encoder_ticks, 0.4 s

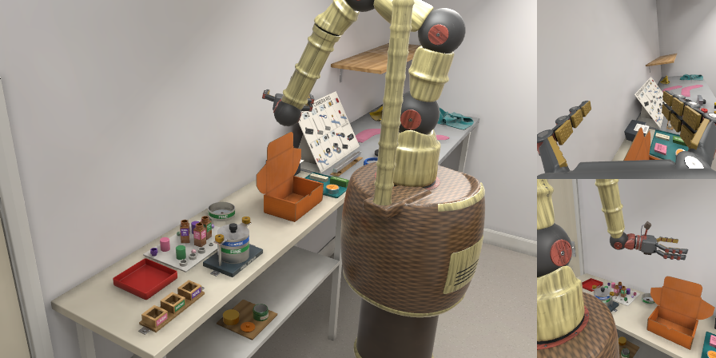R joints -25 -10 66 100 -109 77 -13, 577 -30 439, 73 -68 -7, -68 -71 -16, 132. Torso joints 375. Base. Camera -755 1211 913, 69 -60 -40, -65 -76 1
1768,1930,2795,3191,808,2928,1896,132,375,0,0,2048

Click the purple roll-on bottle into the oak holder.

1768,1930,2795,3191,808,2928,1897,132,375,-2,17,2047
